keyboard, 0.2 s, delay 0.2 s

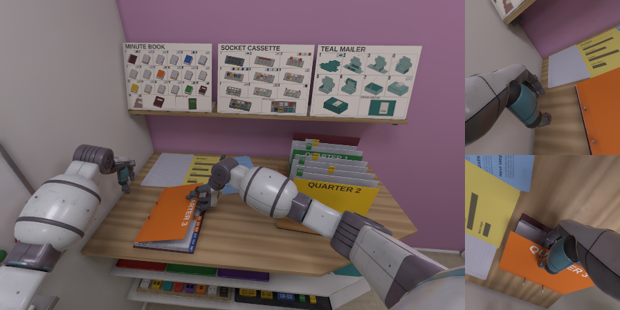R -179 659 640, -91 38 16, 37 92 -8, 1, tips 21 48 152, 34 69 154, 7 70 155. L -430 578 648, -1 100 6, 25 6 -97, 52, tips 21 -22 153, 30 -94 154, 6 -94 154. Base. Head -26 34. Camera 735, 0 56 83, 100 0 0

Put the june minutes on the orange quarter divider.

R> d17 f4 s4 l3 z13 middle 1 -1 0
